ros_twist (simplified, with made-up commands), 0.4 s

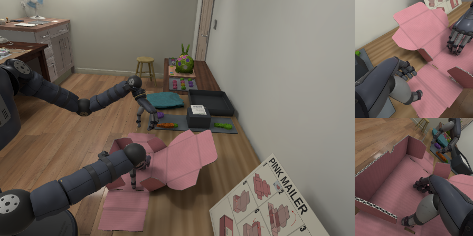R 589 -34 797, 1 1 -100, 3 100 1, 83, tips 14 -2 124, 21 96 126, 5 96 125, -13 96 122, -27 96 107. L 598 235 857, -15 -36 -92, -91 41 -1, 40, tips 15 -20 124, 21 -74 125, 4 -75 125, -12 -75 122, -28 -77 109. Base. Camera 670 -665 1428, 8 86 -50, 100 -4 8

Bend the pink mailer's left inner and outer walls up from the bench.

right_twist: {linear: {x: 0.001, y: 0.001, z: 0.001}, angular: {x: 0.00, y: 0.00, z: 0.00}}
right_gripper: {position: 0.082}
right_thumb: {thumb_x: 0.000, thumb_y: 0.000, thumb_z: 0.000}
right_index: {index_x: 0.000, index_y: 0.000, index_z: 0.000}
right_middle: {middle_x: 0.000, middle_y: -0.002, middle_z: -0.001}
right_ring: {ring_x: 0.000, ring_y: 0.000, ring_z: 0.000}
right_little: {little_x: 0.000, little_y: 0.000, little_z: 0.000}
left_twist: {linear: {x: -0.042, y: 0.038, z: -0.012}, angular: {x: 0.05, y: -0.48, z: -0.49}}
left_gripper: {position: 0.045}
left_thumb: {thumb_x: 0.002, thumb_y: 0.004, thumb_z: 0.000}
left_index: {index_x: 0.000, index_y: -0.004, index_z: 0.000}
left_middle: {middle_x: 0.000, middle_y: -0.004, middle_z: 0.000}
left_ring: {ring_x: 0.000, ring_y: -0.004, ring_z: 0.000}
left_little: {little_x: 0.002, little_y: -0.007, little_z: 0.000}
cmd_vel: {linear: {x: 0.000, y: 0.000}, angular: {z: 0.000}}
